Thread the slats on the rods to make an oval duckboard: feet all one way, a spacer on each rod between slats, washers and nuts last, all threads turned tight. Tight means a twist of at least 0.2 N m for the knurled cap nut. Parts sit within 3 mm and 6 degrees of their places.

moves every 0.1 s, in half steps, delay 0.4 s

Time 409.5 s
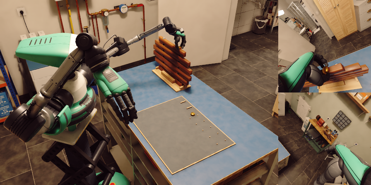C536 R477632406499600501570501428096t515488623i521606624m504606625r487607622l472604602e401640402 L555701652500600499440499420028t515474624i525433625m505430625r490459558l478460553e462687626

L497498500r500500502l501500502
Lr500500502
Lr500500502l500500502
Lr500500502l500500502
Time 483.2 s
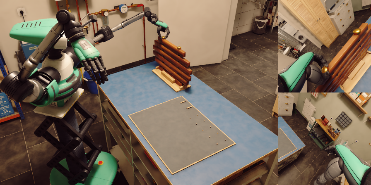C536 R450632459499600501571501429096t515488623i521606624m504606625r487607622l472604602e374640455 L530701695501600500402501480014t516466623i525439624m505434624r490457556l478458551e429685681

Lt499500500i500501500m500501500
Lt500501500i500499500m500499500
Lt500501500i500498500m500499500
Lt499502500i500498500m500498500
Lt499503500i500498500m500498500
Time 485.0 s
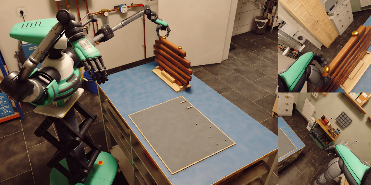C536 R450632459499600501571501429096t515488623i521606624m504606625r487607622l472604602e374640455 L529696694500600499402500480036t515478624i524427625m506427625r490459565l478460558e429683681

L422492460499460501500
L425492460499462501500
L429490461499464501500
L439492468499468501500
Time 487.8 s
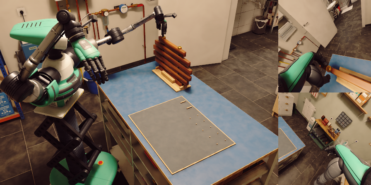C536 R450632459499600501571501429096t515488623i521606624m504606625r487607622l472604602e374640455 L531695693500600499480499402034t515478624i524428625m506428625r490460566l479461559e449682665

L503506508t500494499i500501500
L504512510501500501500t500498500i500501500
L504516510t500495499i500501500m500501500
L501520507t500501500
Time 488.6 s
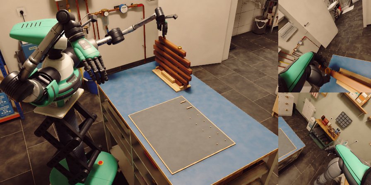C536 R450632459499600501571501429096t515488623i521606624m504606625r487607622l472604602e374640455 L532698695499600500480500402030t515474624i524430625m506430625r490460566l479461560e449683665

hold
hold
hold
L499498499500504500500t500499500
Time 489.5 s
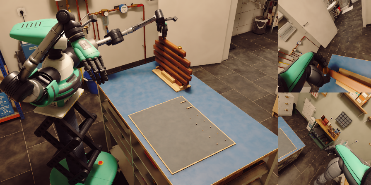C536 R450632459499600501571501429096t515488623i521606624m504606625r487607622l472604602e374640455 L532701695500600501478500402029t515474624i524431625m506430625r490460566l479461559e447685666

L500500500499506501500t503472488i498511495m499512494
L499498499500508500500t503471488i498513495m499514494r500500497l500500497
L497498500501516499500t503472488i498515495m499516494r500500497l501500497
L497496500500528500500i498514496
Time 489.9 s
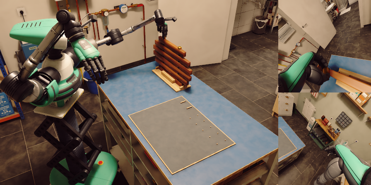C536 R450632459499600501571501429096t515488623i521606624m504606625r487607622l472604602e374640455 L532701695499600500475500403019t515469624i524436625m506434624r490459565l479461559e447685667

L497496500500532500500m500515494r500500497l501499498
L499496499500534500500r500500497l500500498
L499498499500534500500
L499498499500534500500t498472488i498514495m500513495r500499497l500500498
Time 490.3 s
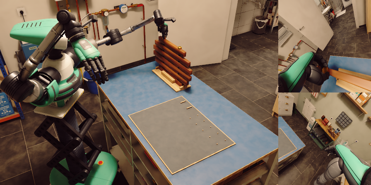C536 R450632459499600501571501429096t515488623i521606624m504606625r487607622l472604602e374640455 L532701695499600501463500407016t517467623i523437624m505436624r490460561l479461555e444686670

L500498497499534501500
L500498497499534501500
L500498497499526499500t494473488r500499499l500499499
L500498497499518499500
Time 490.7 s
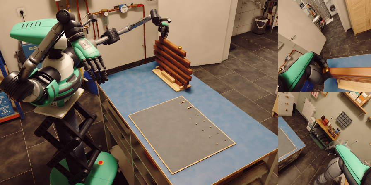C536 R450632459499600501571501429096t515488623i521606624m504606625r487607622l472604602e374640455 L532701696500600501442501418015t521467623i523436625m505438624r490460558l479460553e439687674

L500498497500514500500t491474488i498516494r499499499l500499499
L500498497500512500500
L501498499500512500500t490475489i498515495m502512494r500498499l500499499
L501498499500512500500
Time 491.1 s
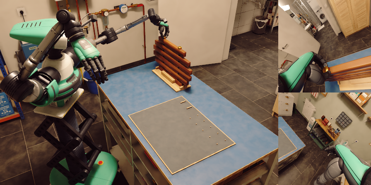C536 R450632459499600501571501429096t515488623i521606624m504606625r487607622l472604602e374640455 L532701696500600500429500430014t522466623i523436625m504438625r490459557l478459552e436686677

L499498499500514500500t489475489r500499500
L500498500500498500500
L501498499t487475488i498514495m501513493
hold
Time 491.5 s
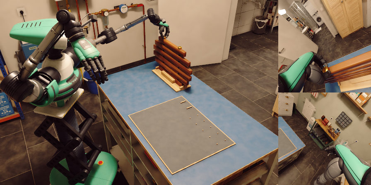C536 R450632459499600501571501429096t515488623i521606624m504606625r487607622l472604602e374640455 L532701696500600501423500436013t522465623i524437625m504437625r490457556l478458551e435686677

Lt487475488m501514493
hold
L500498500500500500500t494484494i498508497m501510496
L500498500500496500500t498496499i500502499m500503499
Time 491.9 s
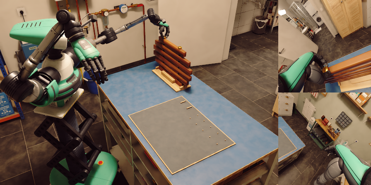C536 R450632459499600501571501429096t515488623i521606624m504606625r487607622l472604602e374640455 L532701695500600501424500435014t521465623i524437625m505436625r490457556l478458551e435686677

L500498500499492499500t500501500i500499500m500499500
L500498500499488499500t500501500i500499500m500498500
L500498500500480500500t500501500i500498500m500498500
L500500500500462500500t499502500i500497500m500498500
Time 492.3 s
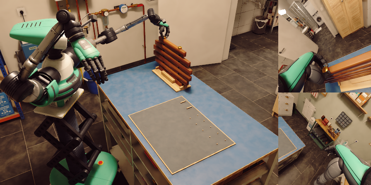C536 R450632459499600501571501429096t515488623i521606624m504606625r487607622l472604602e374640455 L532701695499600501425500433015t521466623i524437624m505436625r490457556l478458551e436687677

L500498500500450500500t498507500i500494500m500495500r500501502l500501501
L500498500500462500500t495509500m501496500r500500504l501502505
L500500500500480500500t495506501i499498501m501498500r500501505l500501504
Li499500501m501500500r500503505l501502504
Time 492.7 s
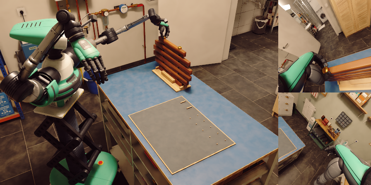C536 R450632459499600501571501429096t515488623i521606624m504606625r487607622l472604602e374640455 L532701695500600501437500422020t521469623i525434625m504433625r490457556l478458551e438687675

Lm501500500r500503504l501501504
Lt499500500r500502503l501501504
Li500499500r500500502
L500496500t499502500i500497500m500498500r500500502
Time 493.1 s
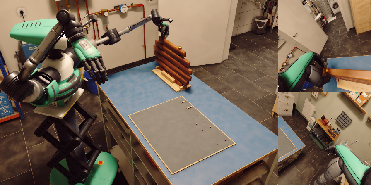C536 R450632459499600501571501429096t515488623i521606624m504606625r487607622l472604602e374640455 L532701695500600500453500412032t516477624i524430625m505429625r490459561l478460555e442687672

L500488500500498500500l500500501
L497478500t500502500r500499501
L490466496500500500500
L476460487500504500500t500504500i500497500m500497500
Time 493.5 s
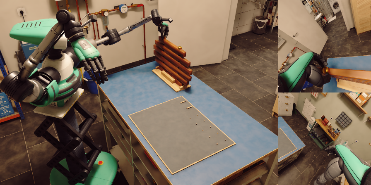C536 R450632459499600501571501429096t515488623i521606624m504606625r487607622l472604602e374640455 L532701695499600500453500412033t515477624i524429626m506429625r490460565l479461559e442687672

L452466475500512500500t500509500i500491500m500491500
L426476464500518500500t500514500i500486500m500486500
L409482455500522500500t500514500i500487500m500487500
L401486450499526501500
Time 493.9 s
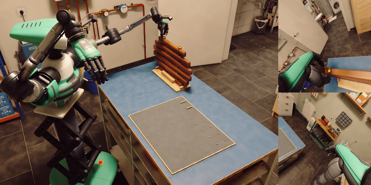C536 R450632459499600501571501429096t515488623i521606624m504606625r487607622l472604602e374640455 L530695694499600500452500412037t515479624i524427626m506427625r490460566l479461560e442685672

L402488448497526503500
L412490453497522503500
L435494464497516503500m500499500
L459498479497512503500e458486512
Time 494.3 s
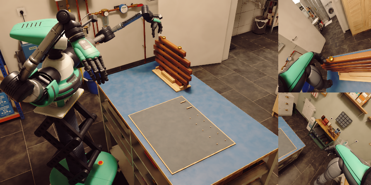C536 R450632459499600501571501429096t515488623i521606624m504606625r487607622l472604602e374640455 L513690686501600501440502420068t515494624i524412626m506412625r490459566l479461560e426683683

L482500490
hold
hold
hold
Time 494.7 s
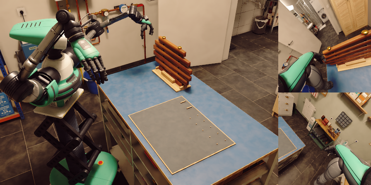C536 R450632459499600501571501429096t515488623i521606624m504606625r487607622l472604602e374640455 L499688678500600501430501428070t515496624i524411626m506411625r490459566l479461560e410677689

hold
hold
hold
hold
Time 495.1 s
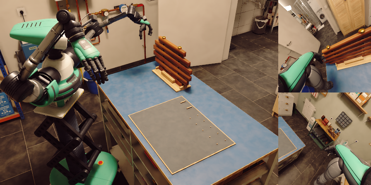C536 R450632459499600501571501429096t515488623i521606624m504606625r487607622l472604602e374640455 L499689678500600500430500429070t515496624i524411626m506411625r490459566l479461560e410677689

hold
hold
hold
hold
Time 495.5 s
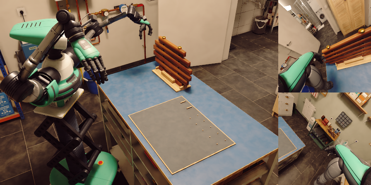C536 R450632459499600501571501429096t515488623i521606624m504606625r487607622l472604602e374640455 L499688678500600500430500429070t515496624i524411626m506411625r490459566l479461560e410677689

hold
hold
hold
hold
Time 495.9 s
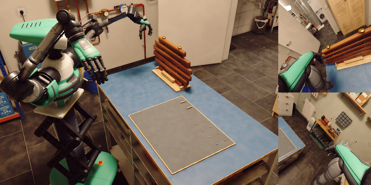C536 R450632459499600501571501429096t515488623i521606624m504606625r487607622l472604602e374640455 L499688678500600500430500429070t515496624i524411626m506411625r490459566l479461560e410677689

done
